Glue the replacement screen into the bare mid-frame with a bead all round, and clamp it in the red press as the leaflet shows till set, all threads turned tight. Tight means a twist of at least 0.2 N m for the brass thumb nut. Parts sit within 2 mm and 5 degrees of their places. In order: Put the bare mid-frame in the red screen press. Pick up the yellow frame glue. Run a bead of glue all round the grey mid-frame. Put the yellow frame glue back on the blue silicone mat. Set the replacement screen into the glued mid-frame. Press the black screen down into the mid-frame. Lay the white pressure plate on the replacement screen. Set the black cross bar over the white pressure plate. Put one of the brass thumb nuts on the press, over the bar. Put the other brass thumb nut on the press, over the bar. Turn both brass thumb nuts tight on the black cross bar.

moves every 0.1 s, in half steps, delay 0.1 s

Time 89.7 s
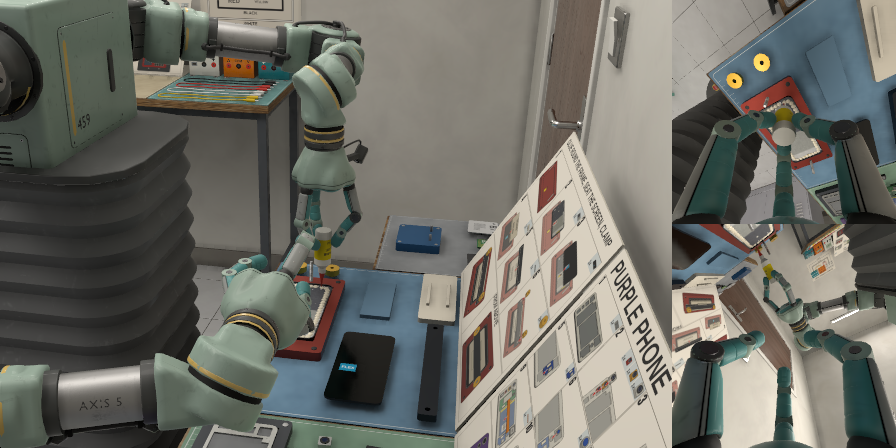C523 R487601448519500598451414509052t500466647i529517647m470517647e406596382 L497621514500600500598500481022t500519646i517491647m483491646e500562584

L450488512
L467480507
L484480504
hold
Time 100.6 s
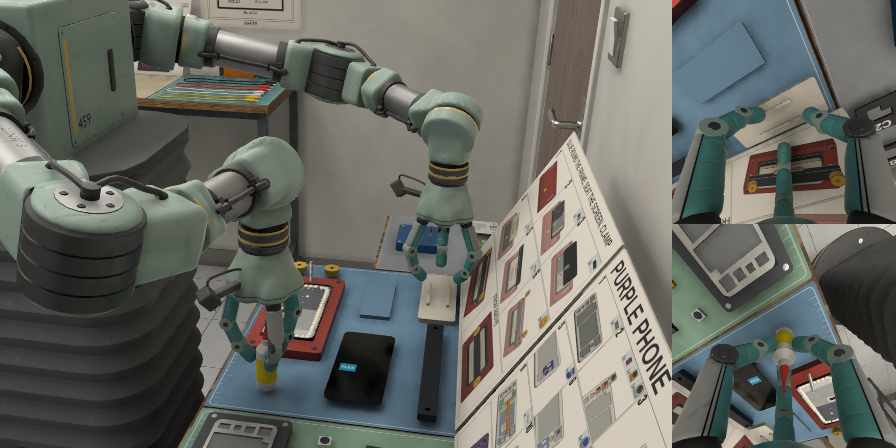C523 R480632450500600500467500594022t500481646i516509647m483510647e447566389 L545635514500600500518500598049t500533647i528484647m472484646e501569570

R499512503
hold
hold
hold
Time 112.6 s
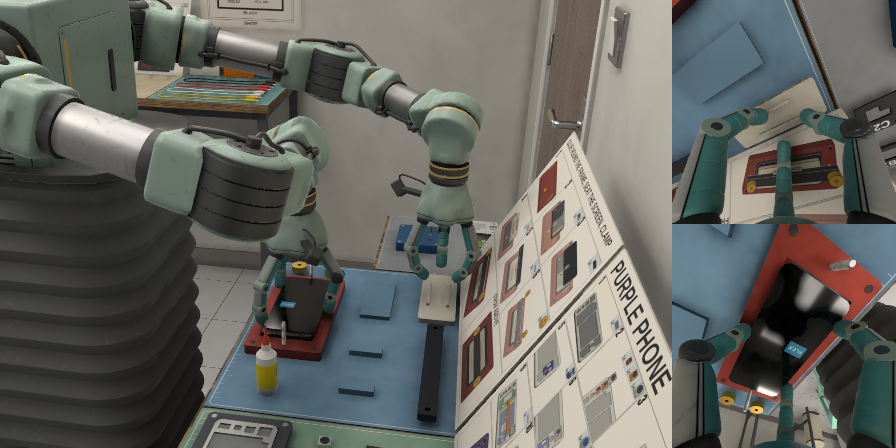C523 R488639496499600501402499519106t500450649i556536646m445537647e475568428 L545635515500600500518500598042t500529646i525485646m475485646e501568570

Rt500483499i510504500m493501500
Rt500483498i505500500m498498500
Rt500488498i499497501
Rm501497500
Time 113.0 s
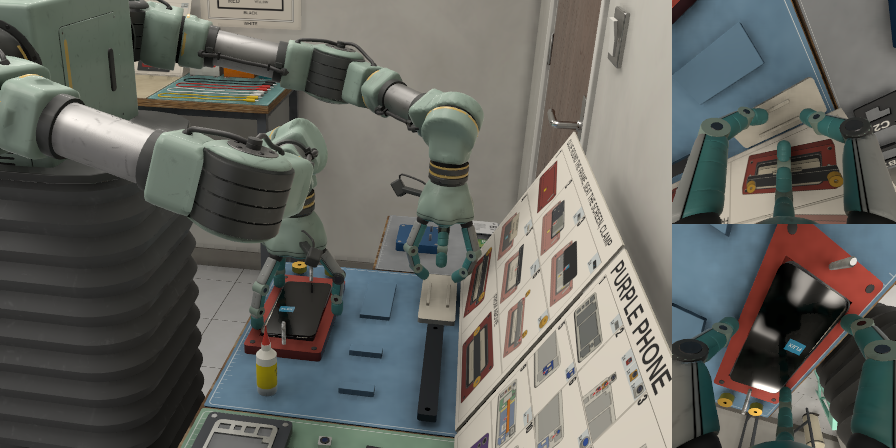C523 R487640496500600500402500518128t500433648i565539646m437538647e475569428 L545635515500600500518500598042t500529646i525485646m475485646e501568570

Rt500498499
Rt500501500i498498500
R498492501t500501500i498498500m500498500
R500484500i498498500
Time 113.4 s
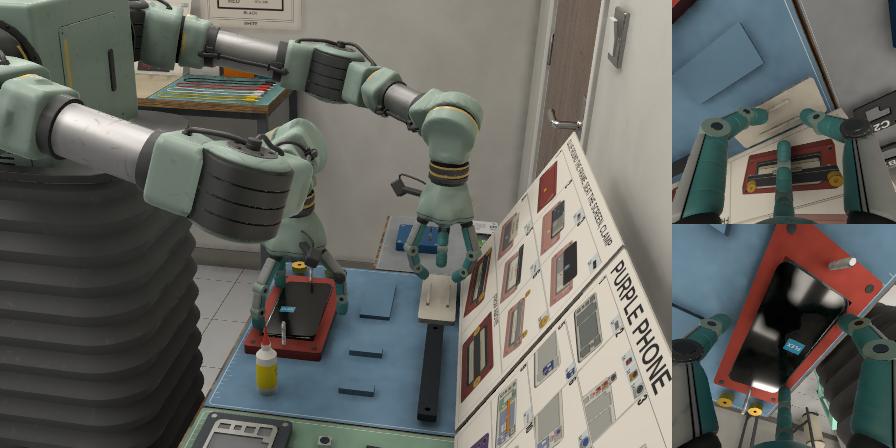C523 R487640496500600500402500519129t500428647i563537647m438537647e475569428 L545634515500600500518500598042t500529646i525485646m475485646e501568570

R500480500i499498500m501498500
R497484499m500499500
Ri501500500m500501500
hold
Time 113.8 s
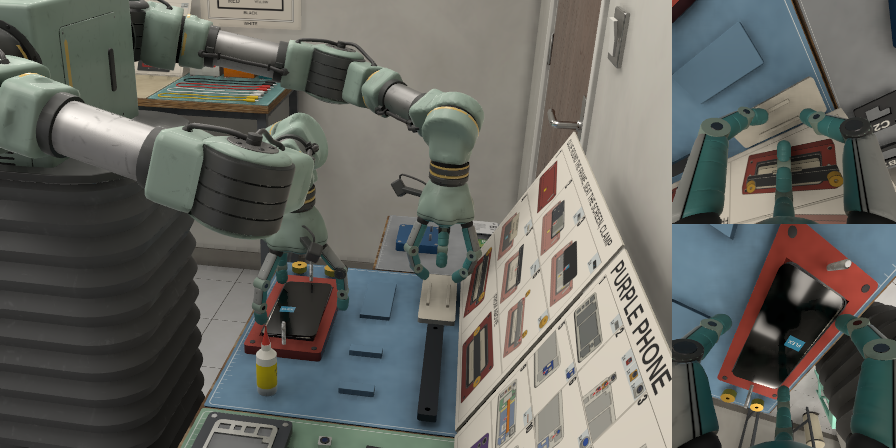C523 R487638496500600500402500519126t500428647i561535647m438535647e476567428 L545635515500600500518500598042t500529646i525485646m475485646e501568570

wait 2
R496496500t500508500i492496500m508496500
R494496501t500512500i489494500m511494500
R492496502i489494500m510494500
R494496501t500507500i490494500m510494500
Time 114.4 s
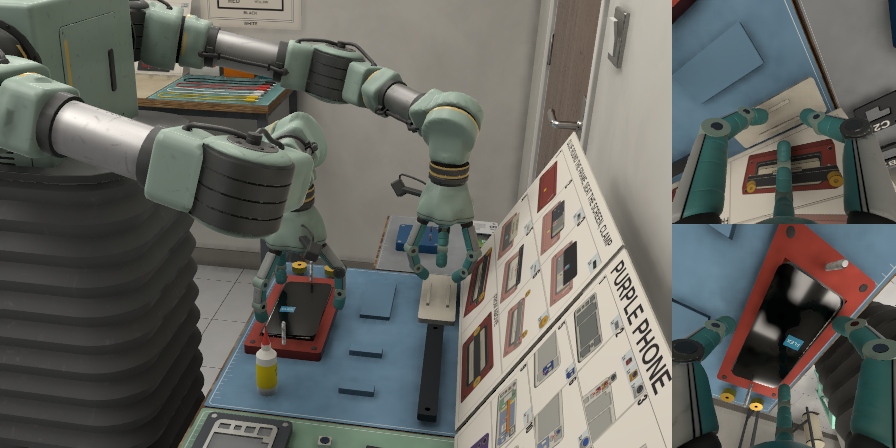C523 R487637496500600500402500519113t500435647i556532647m444533647e476567428 L545635515500600500518500598042t500529646i525485646m475485646e501568570

Ri489494500m510494500
Rt500504500i489494500m510494500
Rt500506500i490494500m510494500
Rt500509500i490494500m510494500
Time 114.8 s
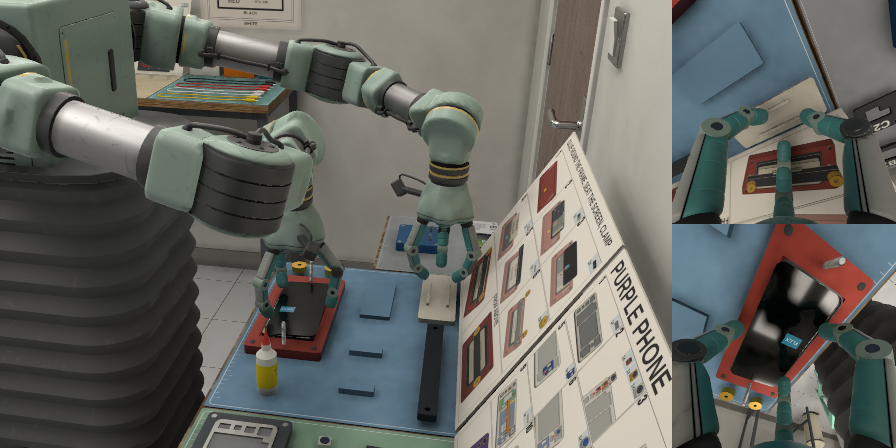C523 R487637497500600500402500519089t500443647i543525647m456526647e476567428 L545635515500600500518500598042t500529646i525485646m475485646e501568570

Rt500509500i496497500m505497500
Rt500509500i496498500m504497500
Rt500512500i497498500m503498500
Rt500502499i495497499m505497499
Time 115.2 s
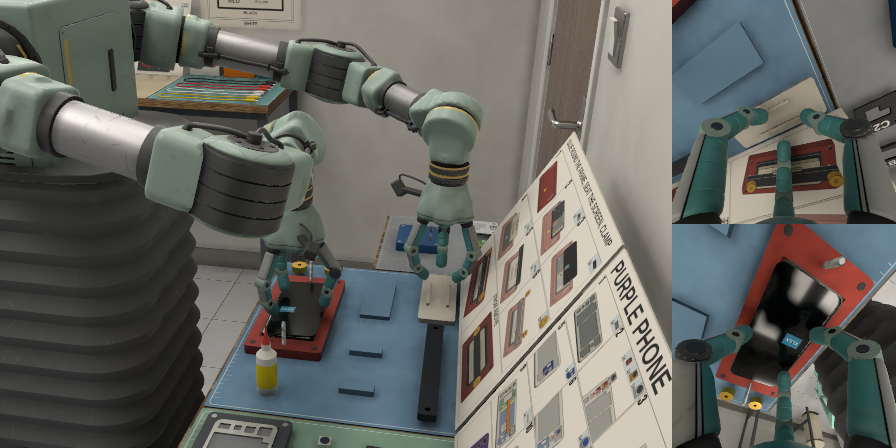C523 R487637497500600500402500519070t500453647i535520647m464521647e476567428 L545635515500600500518500598042t500529646i525485646m475485646e501568570

Rt500502500i498499500m502499500
Rt500503500i498499500m502499500
Rt500509499i493496499m507496499
Rt500501500i499500500m501500500
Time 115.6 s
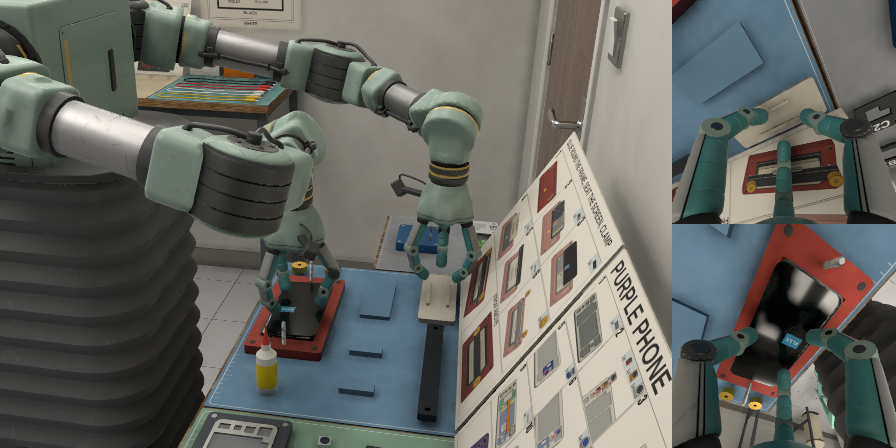C523 R487637497500600500402500519061t500459647i532518646m468519646e476567428 L545635515500600500518500598042t500529646i525485646m475485646e501568570

Rt500501500i502501500m498501500
Rt500499501
hold
R497504499
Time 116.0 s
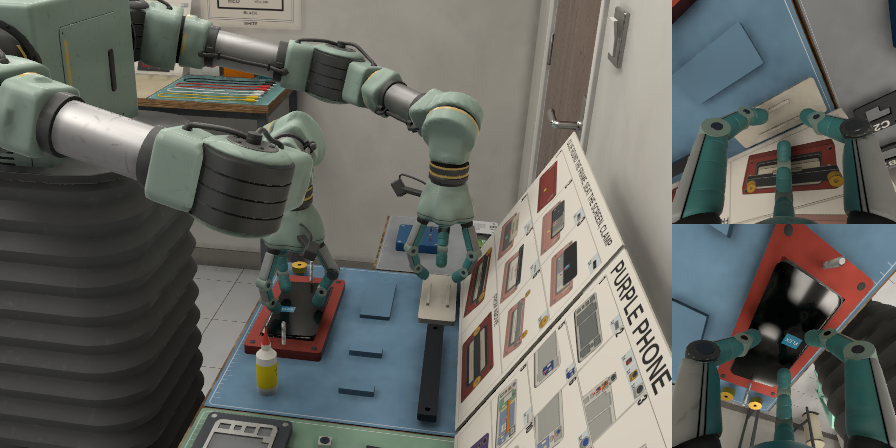C523 R487637497500600500402500519058t500463647i532518646m468518646e476567428 L545635515500600500518500598042t500529646i525485646m475485646e501568570

R497508499
R497510499
R497508499
R497508499
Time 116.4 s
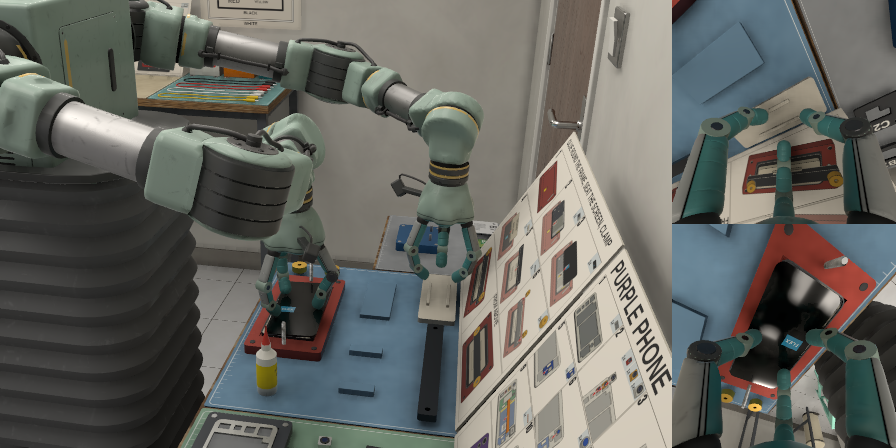C523 R487638497500600500402500519058t500463647i532518646m468519646e476568428 L545634515500600500518500598042t500529646i525485646m475485646e501568570

R497506499t500499500
hold
R496504500
Rt500498500
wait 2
R497484499t500498501
R497474499
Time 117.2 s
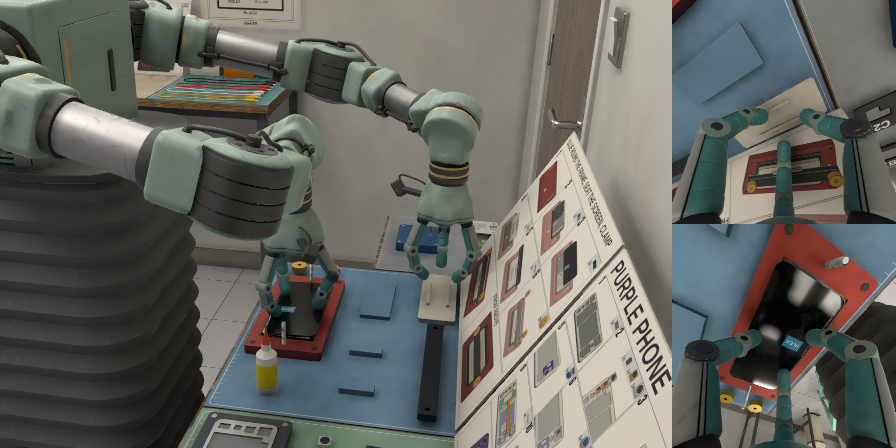C523 R487638497501600500402501519058t500463646i532518646m468519646e476568428 L545635515500600500518500598042t500529646i525485646m475485646e501569570

R497472499
Rt500501500
hold
hold
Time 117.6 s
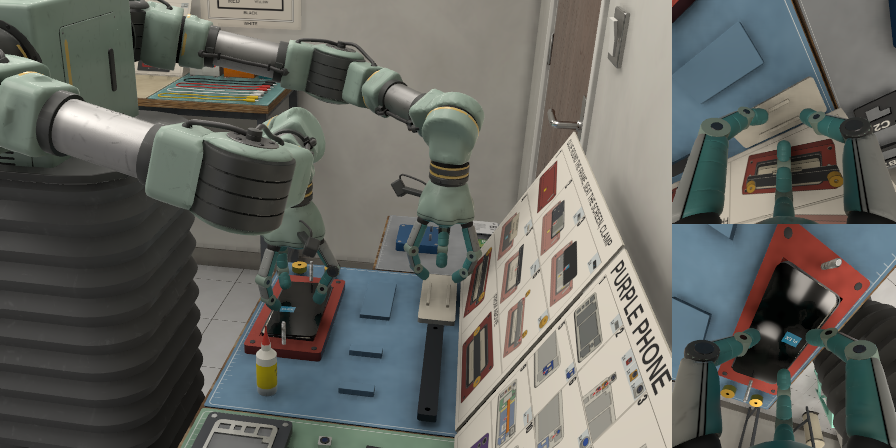C523 R487636496500600500402500519059t500461647i532518646m468519646e476566428 L545635515500600500518500598042t500529646i525485646m475485646e501568570

hold
hold
R499494482501500506500t500496500i504503500m496502500
R501490461502500515500t500487500i512507500m489507500
R502486435503500526500t500486500i513507500m488507500
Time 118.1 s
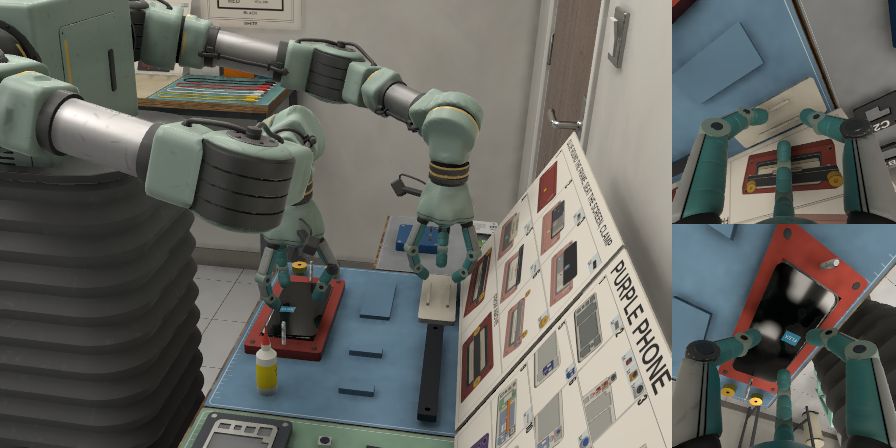C523 R486635496499600500402499518060t500461647i533519646m467519646e476566428 L545634515500600500518500598042t500529646i525485646m475485646e501568570

R502486418504500532500
R500496427505500529500
R498506444506500522500
R497510467
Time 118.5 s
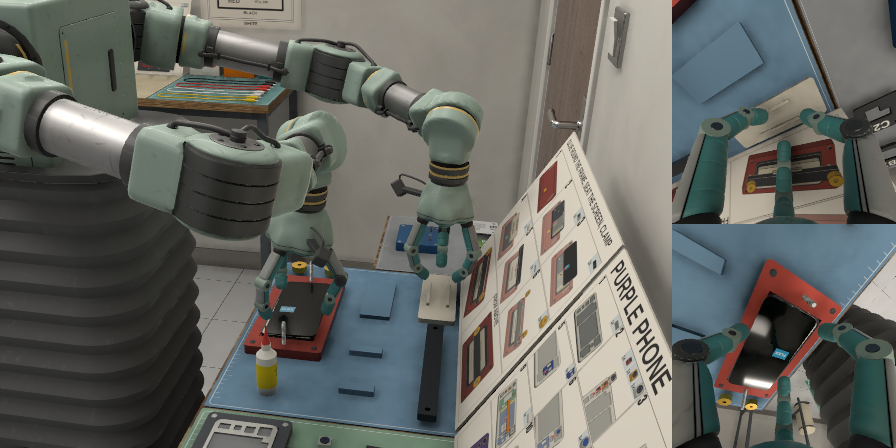C523 R487634486486599502403486519087t500448647i545525646m456526646e472564419 L545634515500600500518500598042t500529646i525485646m475485646e501568570

R498508485501500506500
R497502495
hold
hold
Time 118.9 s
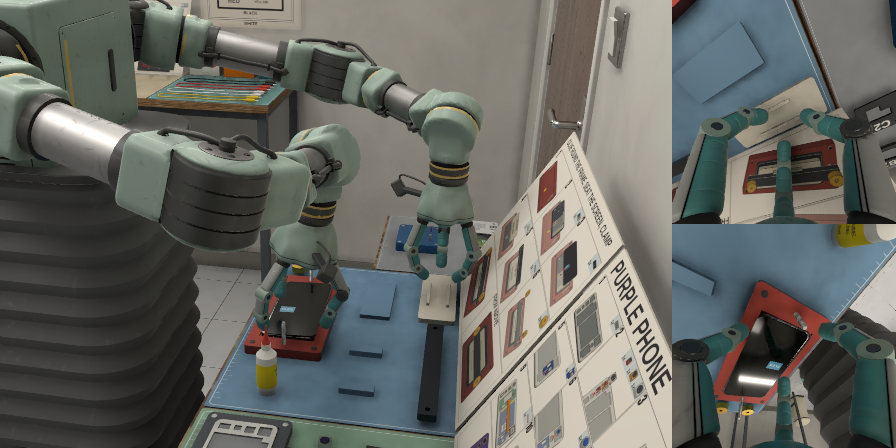C523 R486635482480598504404480518088t500448647i545526646m455526646e471565416 L545635515500600500518500598042t500529646i525485646m475485646e501568570

hold
R498506501
R498512501
R497516502
R494512501
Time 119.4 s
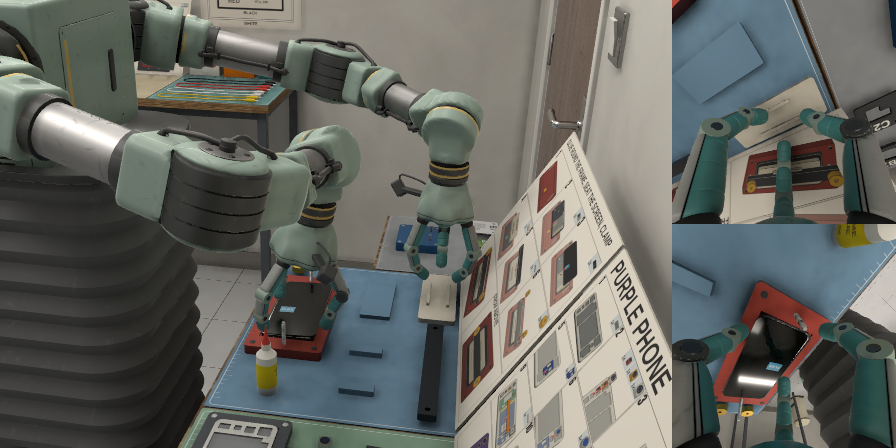C523 R486636482480598504404480518088t500448647i545526646m455526646e471566417 L545634515500600500518500598042t500529646i525485646m475485646e501568570

R491506500
R489502501
R488502502
R488502502t500501500
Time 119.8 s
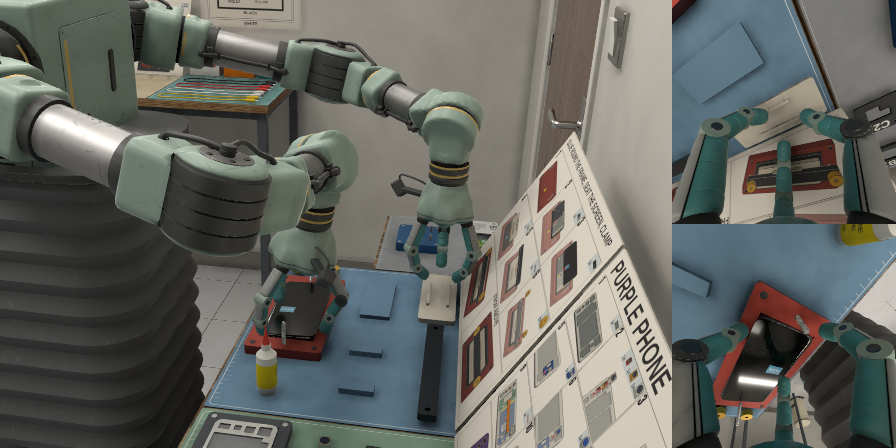C523 R486637482481598503404481518089t500447646i545526646m455526646e471567417 L545634515500600500518500598042t500529646i525485646m475485646e501568570

R487500501
R485500502
R485500502t500502500
hold
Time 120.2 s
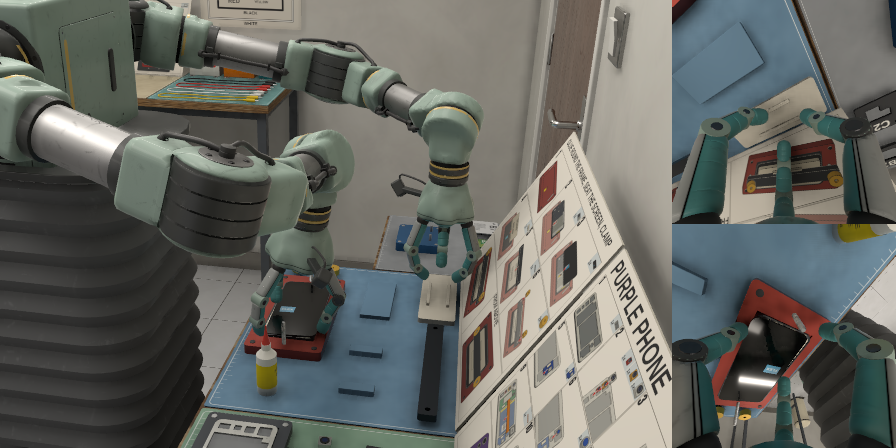C523 R485637483481598503404481518089t500447646i545526646m455526646e470567416 L545635515500600500518500598042t500529646i525485646m475485646e501568570

R489500501
hold
R493496499t500504500
R496490500t500505501
R498480505500500500500
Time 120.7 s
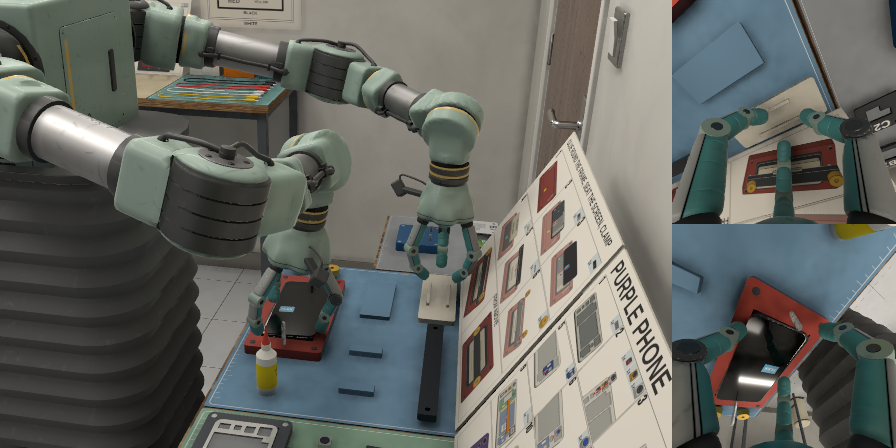C523 R484637483481598503403481518090t500445646i545526646m455526646e470567416 L545635515500600500518500598042t500529646i525485646m475485646e501568570

R501470518499500494500
R503474542497500486500t500505500
R506486563495500475500t500501499
R506496575495500471500t500498499
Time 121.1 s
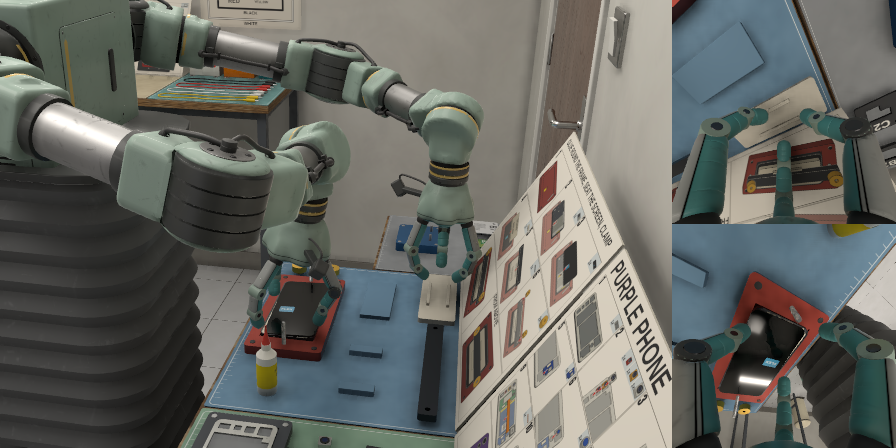C523 R484634484483599503403483518087t500450647i545526646m455526646e471565417 L545634515500600500518500598042t500529646i525485646m475485646e501568570

R506502575496500472500
R504502555497500479500t500498500
hold
hold
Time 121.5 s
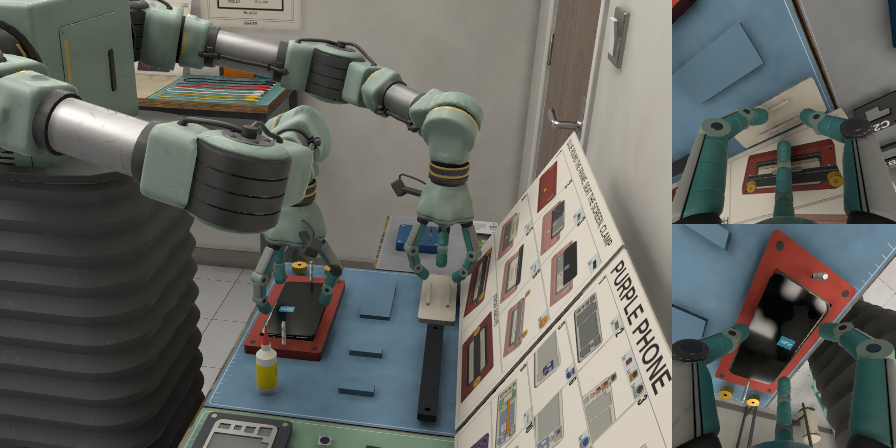C523 R486634495497600500402497518088t500448646i545526646m455526646e475565427 L545635515500600500518500598042t500529646i525485646m475485646e501568570

hold
hold
hold
hold
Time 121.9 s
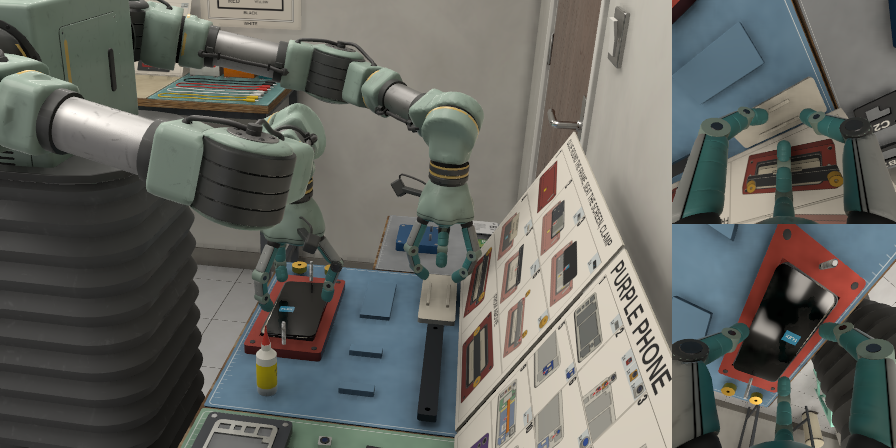C523 R486635496499600500402499518088t500448646i545526646m455526646e476565428 L545634515500600500518500598042t500529646i525485646m475485646e501568570

R498496480501500506500
R498494460502500515500
R499492436504500523500
R499492425505500529500
R499500429506500527500
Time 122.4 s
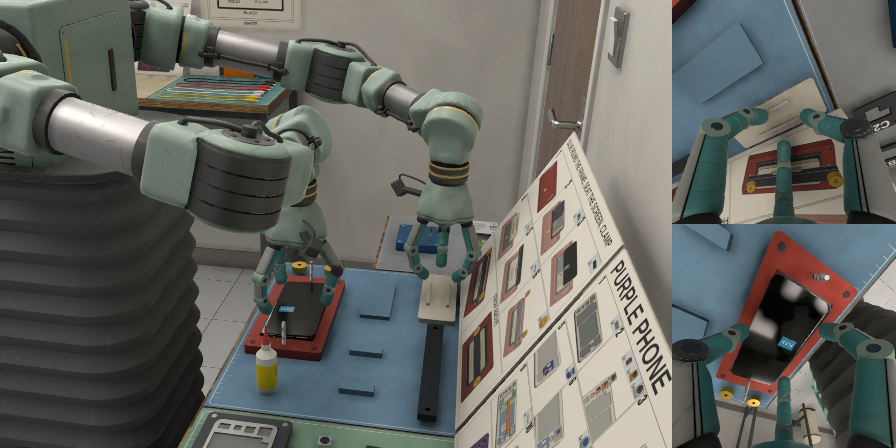C523 R486634493494600501402494518088t500448646i545526646m455526646e475565424 L545635515500600500518500598042t500529646i525485646m475485646e501568570

R498510444504500523500
R498518464
R496518481
R496512493
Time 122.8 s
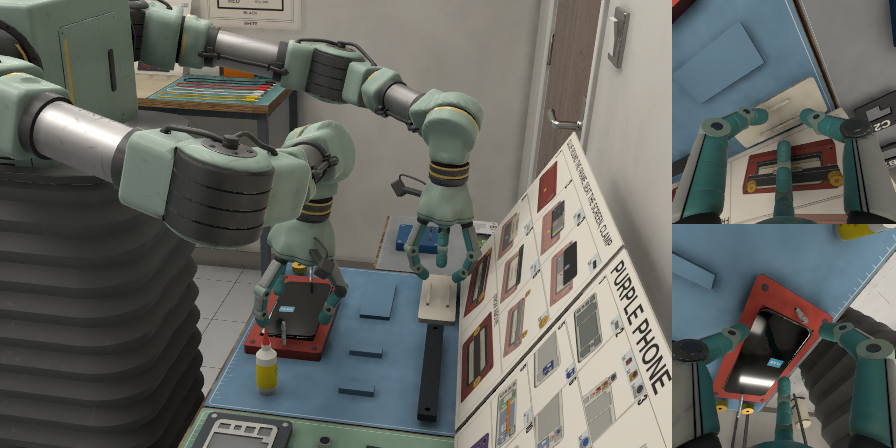C523 R486635483481598503403481518088t500448646i545526646m455526646e471565417 L545634515500600500518500598042t500529646i525485646m475485646e501568570

R495506498
R491502500
R489500501
R489498501
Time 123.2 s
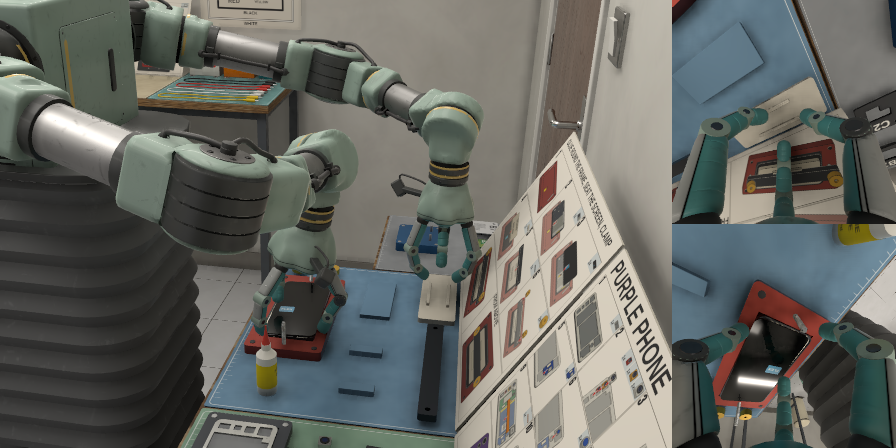C523 R486637482480598503404480518088t500448646i545526646m455526646e471566417 L545635515500600500518500598042t500529646i525485646m475485646e501568570

R489498501
R488498502
R488498502
hold
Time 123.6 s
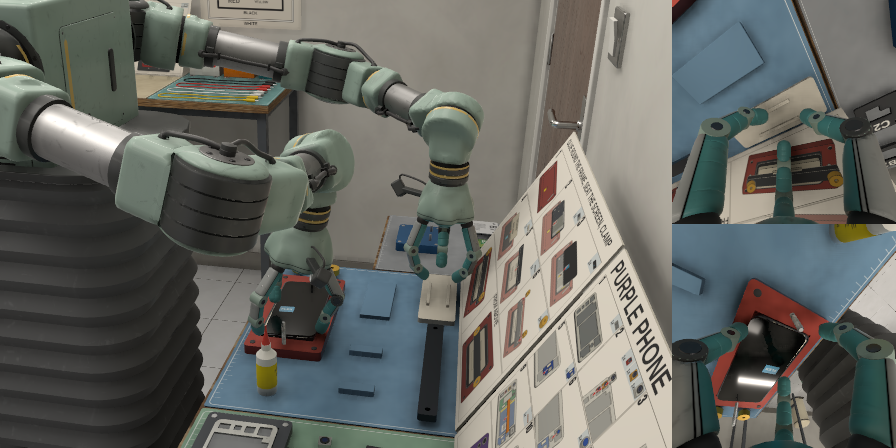C523 R484637482481598503404480518089t500446646i545526646m455526646e470566416 L545635515500600500518500598042t500529646i525485646m475485646e501568570

Rt500503500
R494494501
R497490502t500505500
R499480507499500498500
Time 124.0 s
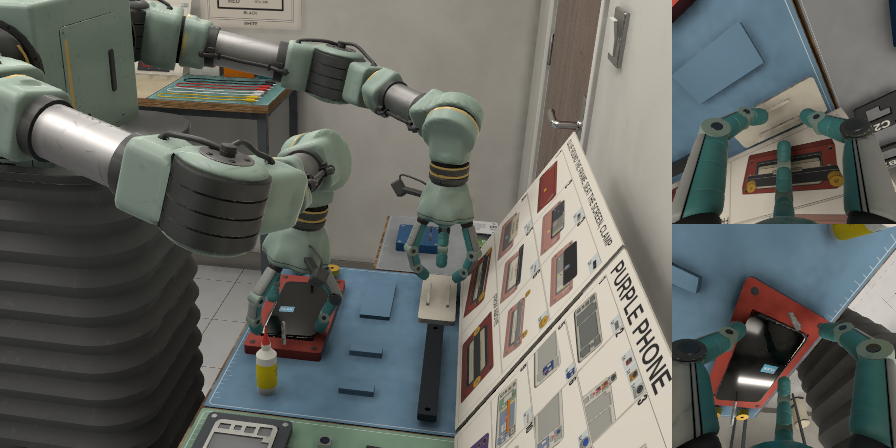C523 R484637483481598503404481518090t500444646i545526646m455526646e470566416 L545635515500600500518500598042t500529646i525485646m475485646e501568570

R503474517499500494500t500506500
R505478541498500485500
R508486562496500477500t500500501
R508496576495500471500t500498500
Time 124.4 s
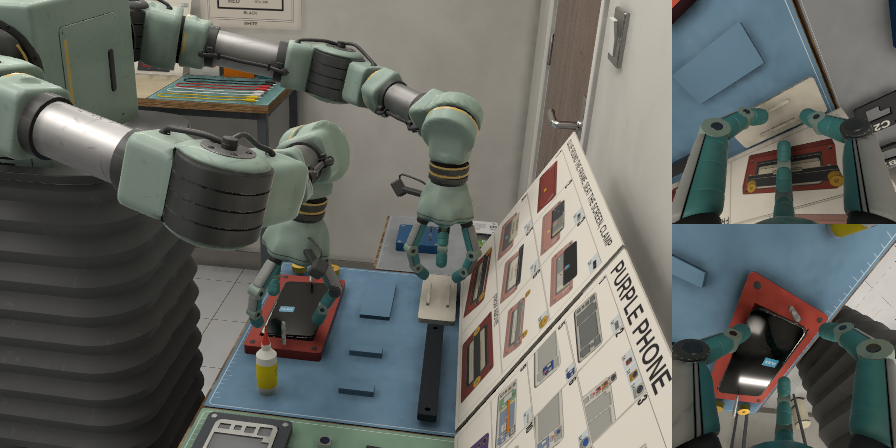C523 R484634484483599503403483518087t500450646i545526646m455526646e471565418 L545634515500600500518500598042t500529646i525485646m475485646e501568570

R507502574495500471500
R504502555
R500500532499500487500
hold
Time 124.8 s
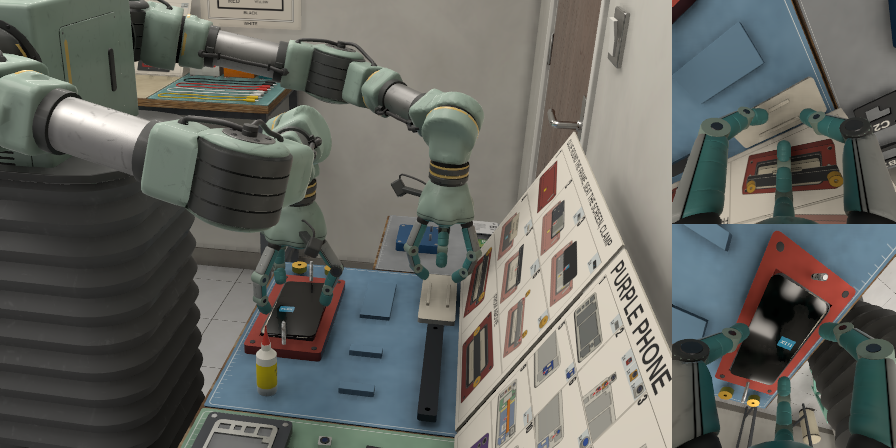C523 R486634495497600500402497518088t500448646i545526646m455526646e476565427 L545635515500600500518500598042t500529646i525485646m475485646e501568570

hold
hold
hold
R498498501
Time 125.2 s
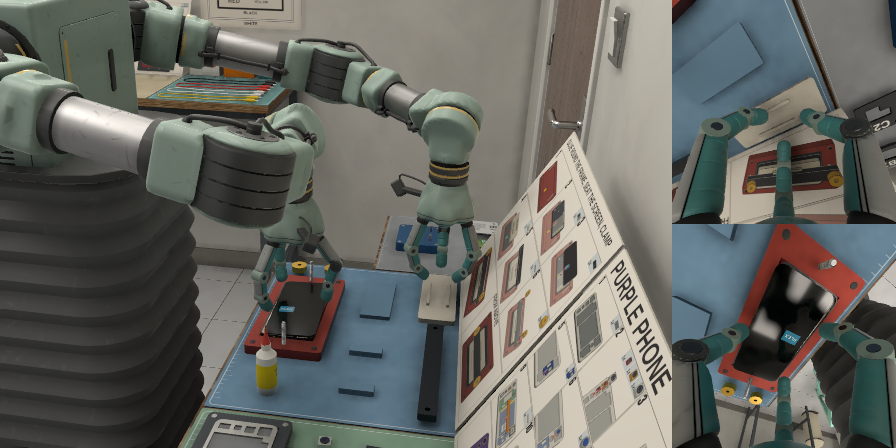C523 R486634496499600500402499519088t500448646i545526646m455526646e476565428 L545635515500600500518500598042t500529646i525485646m475485646e501568570

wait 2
R498496480501500506500
R498496460502500512500
R499494436503500521500
R498494423505500525500
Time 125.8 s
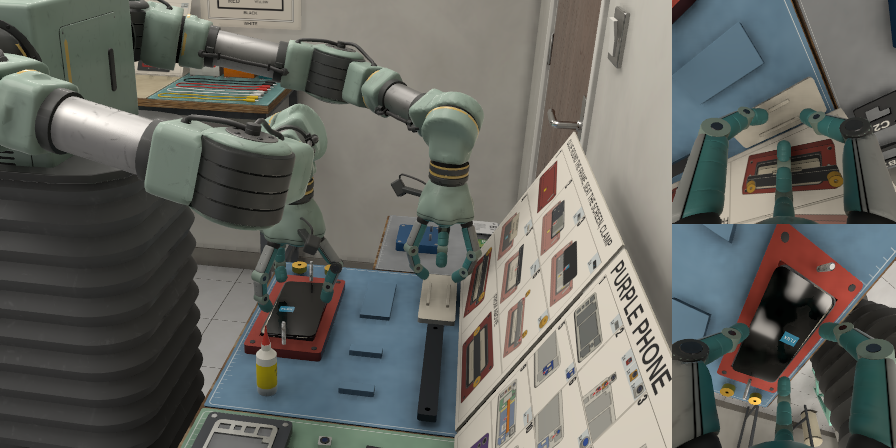C523 R486634495497600500402497518088t500448646i545526646m455526646e476565427 L545635515500600500518500598042t500529646i525485646m475485646e501568570

R498500423506500527500
R498506432504500523500
R498516453503500517500
R499520473
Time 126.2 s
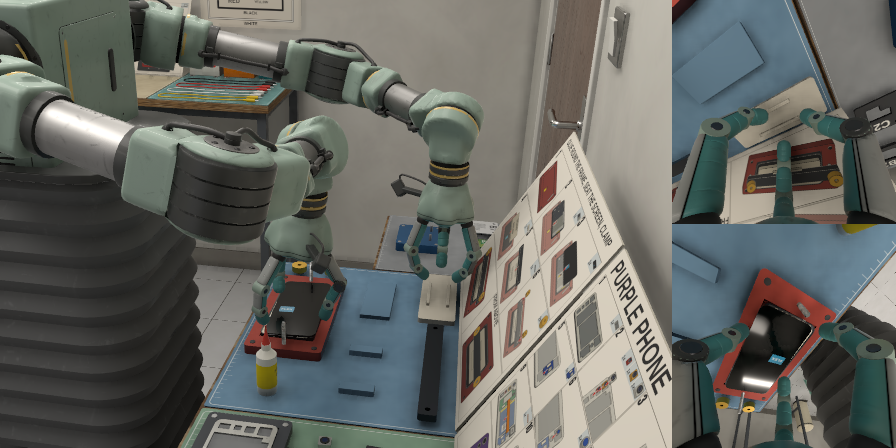C523 R486634484485599503403484518088t500448646i545526646m455526646e471564417 L545634515500600500518500598042t500529646i525485646m475485646e501568570

R497518490
R495510498
R494504501
R491500500
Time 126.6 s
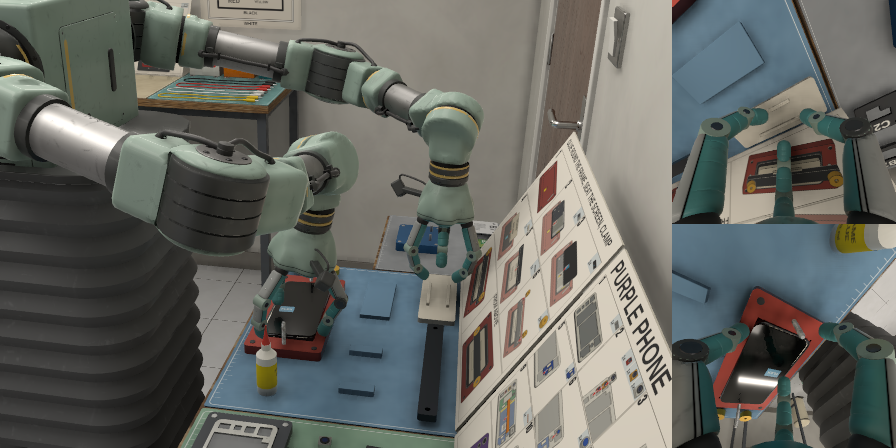C523 R486637481480598503404480518088t500448646i545526646m455526646e470566415 L545635515500600500518500598042t500529646i525485646m475485646e501568570

R489500501
R488500502
R488500502
R488500502
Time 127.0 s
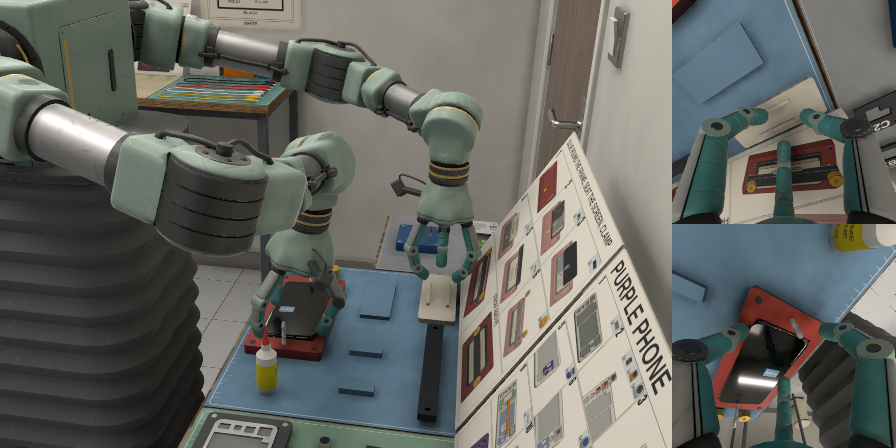C523 R485637481481598503404481518088t500447646i545526646m455526646e470566415 L545635515500600500518500598042t500529646i525485646m475485646e501568570

Rt500500501
R489500501t500501501
hold
hold
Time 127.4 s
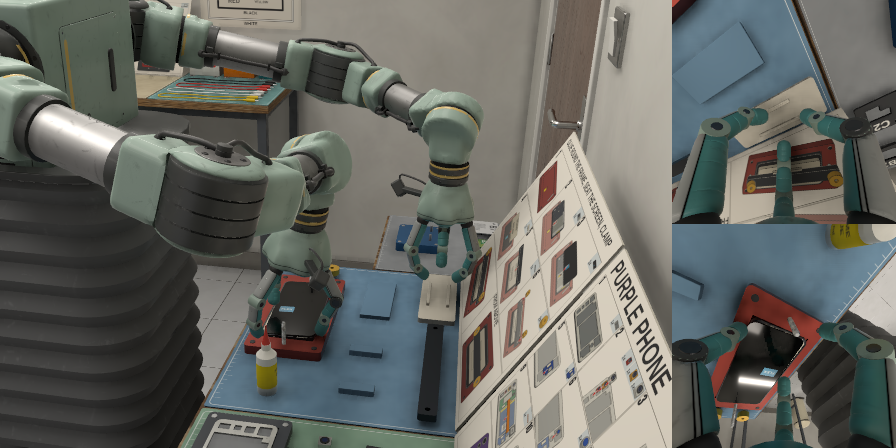C523 R484637481481598503403481518089t500446647i545526646m455526646e470566415 L545634515500600500518500598042t500529646i525485646m475485646e501568570

Rt500503500
Rt500504500
hold
Rt500505500
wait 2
R496500500t500505500
R498498501t500506500
R503496501
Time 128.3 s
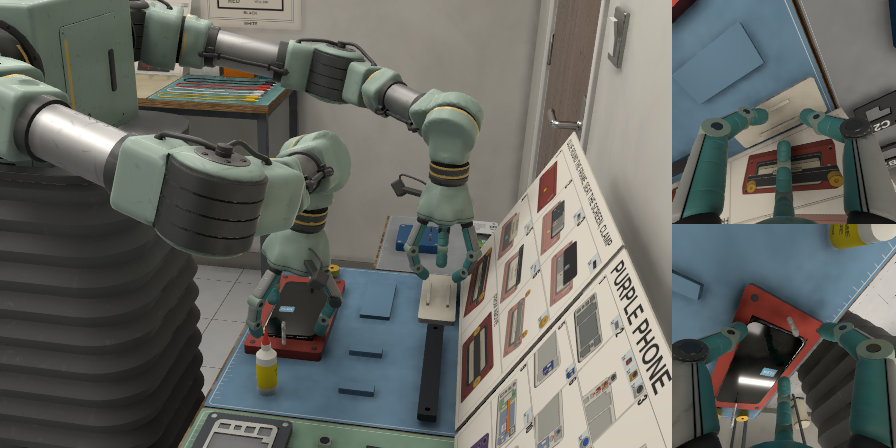C523 R484637481482598503403481518089t500446647i545526646m455526646e470566415 L545635515500600500518500598042t500529646i525485646m475485646e501568570

R503494501
hold
Rt500504499
R494496501
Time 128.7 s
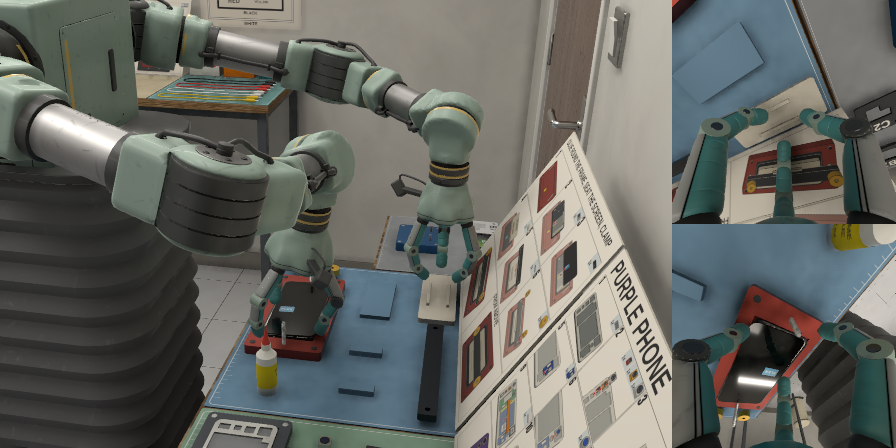C523 R485637481481598503404480518087t500449647i545526646m455526646e470566415 L545635515500600500518500598042t500529646i525485646m475485646e501568570

R492496502t500502499
R489498501t500501500
R489498501
R489498501
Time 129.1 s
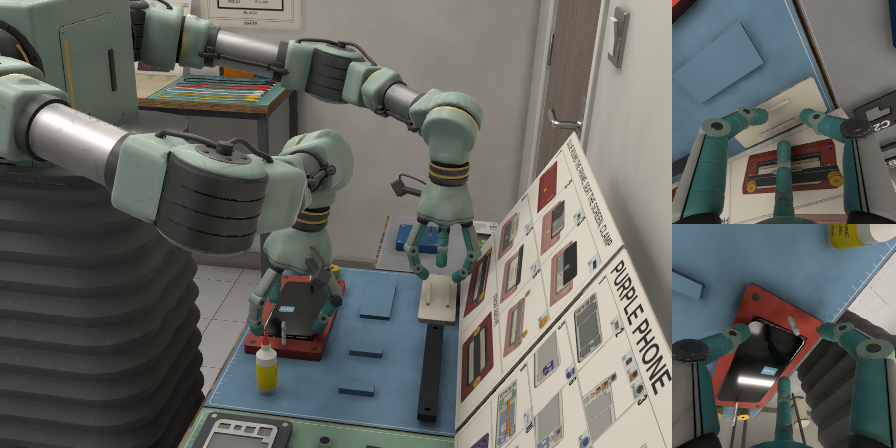C523 R484637481481598503404480518087t500449646i545526646m455526646e470566415 L545634515500600500518500598042t500529646i525485646m475485646e501568570

Rt500502500
Rt500502500
hold
R494500501
hold
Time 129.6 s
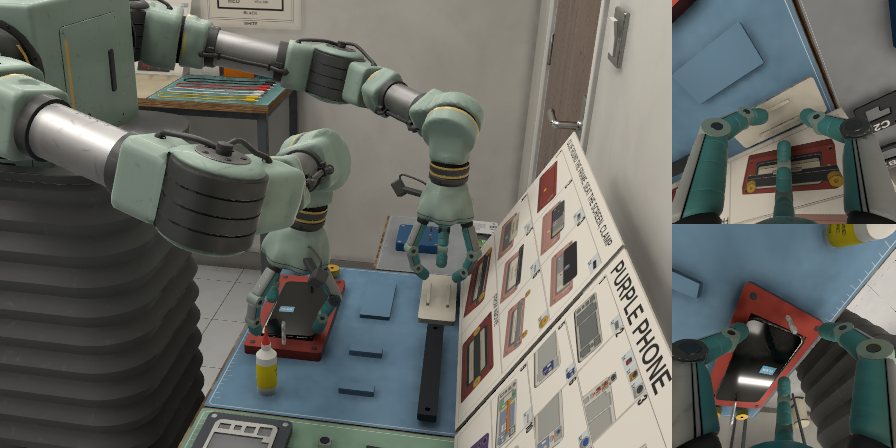C523 R484636481481598503404481518089t500447646i545526646m455526646e470566415 L545635515500600500518500598042t500529646i525485646m475485646e501568570

R494500501t500503501
hold
hold
Rt500504500
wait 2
R497500499t500504500
R502500499
R503502498t500504500
R506504499t500504500
